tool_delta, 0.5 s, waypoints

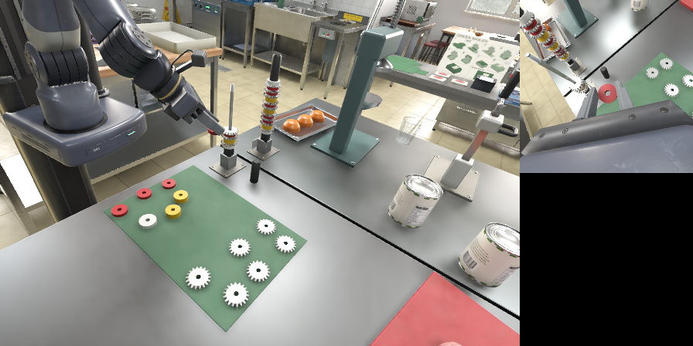R -66 311 571, 65 71 27, 40 -1 -92, 34. Base. Camera 512, 7 61 79, 99 -11 0

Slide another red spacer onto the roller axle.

R606419477500500500496 B500500500
